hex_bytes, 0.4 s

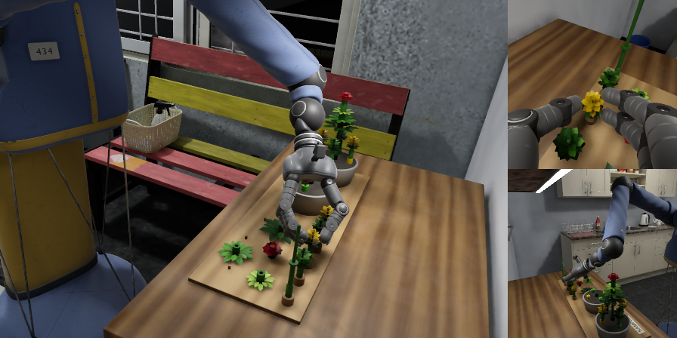R 151 491 690, 4 62 -79, -100 -1 -5, 24, tips 0 -25 176, 15 22 178, -15 22 178. Base. Camera 571, 4 46 89, 100 -8 0

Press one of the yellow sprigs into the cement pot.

9BE7BC5548C0802764F0D800800800800800800800800800800800800
